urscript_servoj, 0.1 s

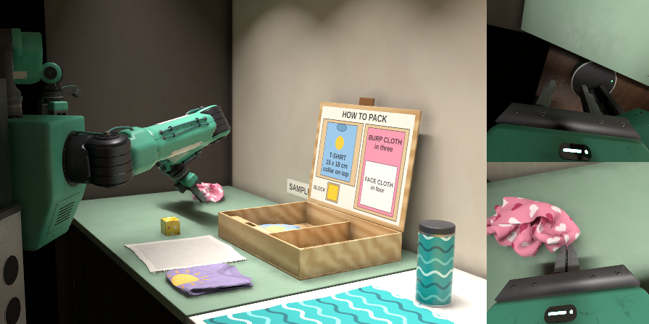R joints 100 28 -123 75 -116 72 105, 791 -322 16, 42 -49 -76, -75 -66 1, 2. L joints 125 31 -102 106 121 -89 31, 501 92 258, 0 0 -100, -65 -76 0, 50. Torso joints 506. Base. Camera -1345 -789 493, 98 15 -15, 15 -99 0
servoj([1.7520, 0.4946, -2.1380, 1.3031, -2.0161, 1.2542, 1.8269]) # right
rq_move(249) # right
servoj([2.1861, 0.5343, -1.7818, 1.8440, 2.1040, -1.5489, 0.5457]) # left
rq_move(139) # left
set_torso([0.506])
set_base([0.000, 0.000, 0.0000])

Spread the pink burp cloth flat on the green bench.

servoj([1.7800, 0.5121, -2.1323, 1.3500, -2.0122, 1.2814, 1.8355]) # right
rq_move(254) # right
servoj([2.1867, 0.5347, -1.7815, 1.8450, 2.1042, -1.5490, 0.5463]) # left
set_base([0.000, 0.000, 0.0006])
